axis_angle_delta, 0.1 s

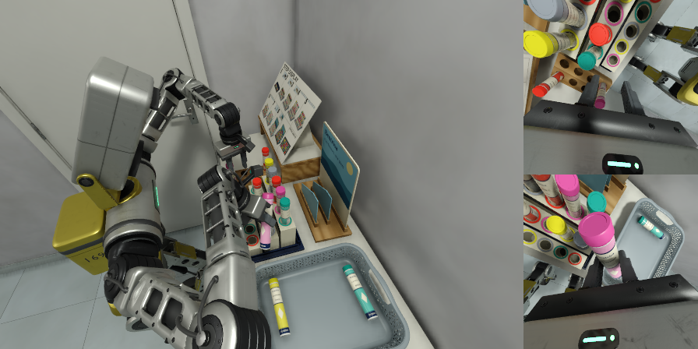R 371 -173 249, 47 -10 -88, 50 -79 36, 28. L 374 85 234, 1 -1 -100, -99 -16 0, 41. Base. Camera 257 -520 791, 23 67 -70, 92 -39 -8

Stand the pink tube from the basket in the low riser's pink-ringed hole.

right position: -0.5 6.5 1.7; rotation: 0.55 -0.59 -0.60 18.4; gripper: 0.0
left position: -0.6 6.0 -1.8; rotation: 0.05 0.07 -1.00 6.0
